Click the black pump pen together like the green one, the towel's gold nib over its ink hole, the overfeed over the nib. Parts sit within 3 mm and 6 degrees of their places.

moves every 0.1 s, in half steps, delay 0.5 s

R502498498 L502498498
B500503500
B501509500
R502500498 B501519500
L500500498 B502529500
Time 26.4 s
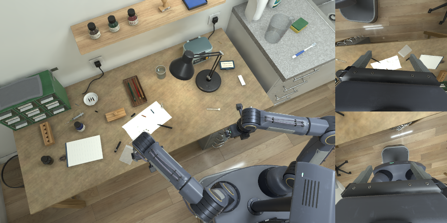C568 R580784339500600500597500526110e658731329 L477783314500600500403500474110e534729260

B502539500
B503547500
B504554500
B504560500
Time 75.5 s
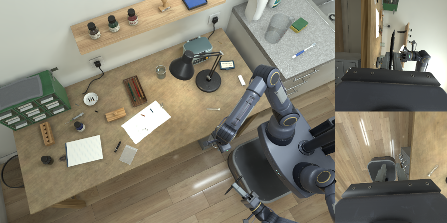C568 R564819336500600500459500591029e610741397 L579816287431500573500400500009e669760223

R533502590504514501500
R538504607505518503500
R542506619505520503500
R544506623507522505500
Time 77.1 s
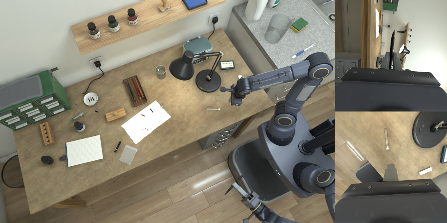C568 R589824407492599513507488599000e660727401 L579816288431500573500400500009e669760223

R536516624506530511500
R529518629506530511500
R517518631506528513500
R507518629506526513500
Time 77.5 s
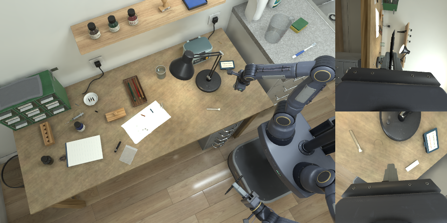C568 R598827432489598519528485595000e665726396 L579816288431500573500400500009e669760223

R496520626504526512500
R487522630504528512500
R474522628504526513500
R466522627504524513500e422552571
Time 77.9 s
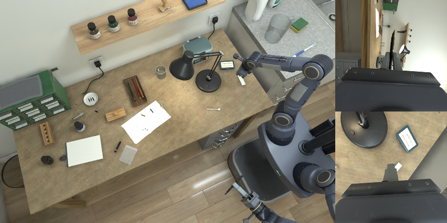C568 R605830458486596525549485586000e659726398 L579816288431500573500400500009e669760223

R461522622504522513500
R459522620504522513500
R455522621502522514500
R454522617502520514500
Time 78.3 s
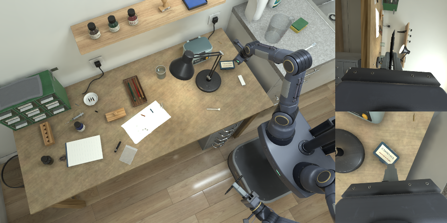C568 R605834481483594530564487576000e641731408 L579816288431500573500400500009e669760223

R457522610502518514500
R460520602502514512500
R467518582502512510500
R475518559501508508500
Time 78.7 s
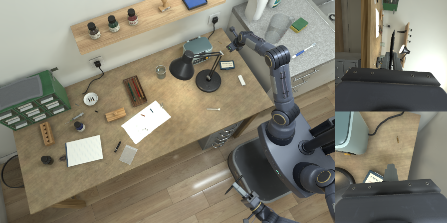C568 R597839511480591537578492562000e627743423 L579816288431500573500400500009e669760223

R484518529
R493520509
R498512500
hold
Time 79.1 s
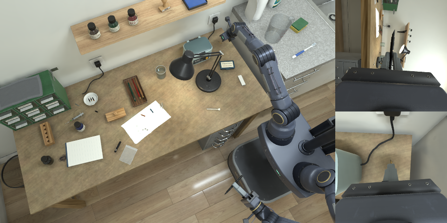C568 R589843534478589540586497552000e619760437 L579816288431500573500400500009e669760223

hold
hold
hold
hold
